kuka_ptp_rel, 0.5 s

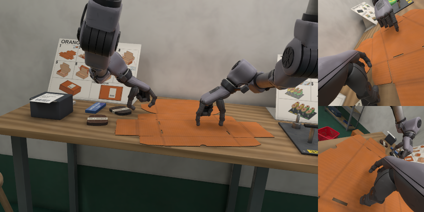R joints 1 -1 72 -143 76 80, 356 -64 26, 0 0 -100, 1 100 0, 49, tips 15 2 125, 24 88 126, 5 44 74, -11 40 66, -27 38 60. L joints 11 13 54 -119 62 85, 464 193 35, 4 -8 -100, -41 91 -9, 35, tips 15 -12 115, 24 -79 113, 5 -44 74, -11 -40 66, -27 -37 60. Torso joints 648. Base. Camera -601 171 371, 96 -4 -29, -3 -100 6

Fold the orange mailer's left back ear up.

R: PTP_REL {A1 0.84, A2 -0.10, A3 -4.22, A4 0.52, A5 -2.68, A6 -2.12}
R: GRIP(48.4)
R: SET_thumb({thumb_x -1.7, thumb_y 0.8, thumb_z -0.5})
R: SET_index({index_x -0.4, index_y 3.1, index_z -0.5})
L: PTP_REL {A1 -0.04, A2 0.05, A3 0.32, A4 -0.35, A5 0.17, A6 0.38}
L: GRIP(29.4)
L: SET_thumb({thumb_x 0.2, thumb_y -1.1, thumb_z -1.8})
L: SET_index({index_x -0.2, index_y 2.5, index_z -3.0})
L: SET_middle({middle_x 0.0, middle_y -0.4, middle_z -1.0})
L: SET_little({little_x -0.4, little_y -0.6, little_z -1.2})
SET_torso({t1 -0.9})
